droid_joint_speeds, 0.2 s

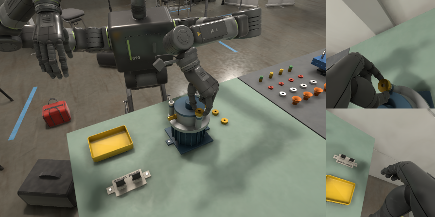R joints 135 58 -77 111 -87 101 -127, 435 -249 1130, 0 0 -100, 100 0 0, 96, tips 15 -12 123, 21 106 124, 4 106 125, -13 107 122, -28 104 102. L joints 121 27 -95 96 73 -102 102, 560 128 978, 0 -1 -100, -79 -61 1, 12, tips 13 -27 124, 15 -65 125, 7 -45 63, -10 -42 56, -22 -41 51. Torso joints 177. Base. Camera 1037 -51 1417, -76 10 -65, 17 98 -5

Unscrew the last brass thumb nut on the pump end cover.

[0.04, -0.02, 0.02, -0.04, 0.02, 0.04, -0.01, 0.00, 0.000, 0.000, 0.000, 0.000, 0.000, 0.000, 0.000, 0.000, 0.000, 0.000, 0.000, 0.000, 0.000, 0.000, 0.000, 0.59, -0.74, -1.00, -0.96, 1.24, -0.29, 1.62, 1.00, 0.000, 0.000, 0.000, 0.000, 0.000, 0.000, 0.000, 0.000, 0.000, 0.002, -0.008, -0.004, 0.000, 0.000, 0.000, -0.015, 0.000, 0.000, 0.00]
